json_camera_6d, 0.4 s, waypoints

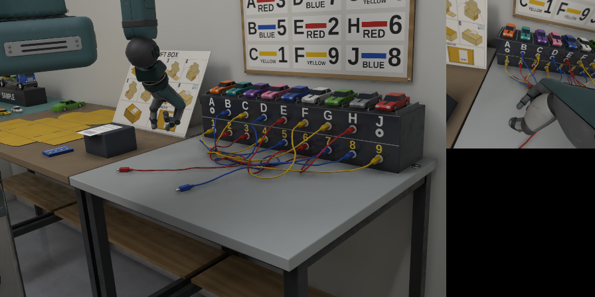R -165 -62 1303, -35 79 51, 88 10 46, 11, tips 15 28 124, 15 66 126, 6 44 74. Base. Camera 407, -7 -96 -28
{"arm": {"position": [-0.165, -0.062, 1.303], "rotation": [-0.310, -0.608, 0.731, 0.885, 0.097, 0.456], "gripper": 0.011, "thumb": [0.015, 0.028, 0.124], "index": [0.015, 0.066, 0.126], "middle": [0.006, 0.044, 0.074]}, "base": [0.000, 0.000, 0.000]}

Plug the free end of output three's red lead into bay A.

{"arm": {"position": [-0.207, -0.033, 1.279], "rotation": [-0.716, -0.403, 0.570, 0.666, -0.152, 0.730], "gripper": 0.011, "thumb": [0.014, 0.028, 0.125], "index": [0.015, 0.066, 0.126], "middle": [0.007, 0.043, 0.074]}, "base": [0.000, 0.000, 0.000]}
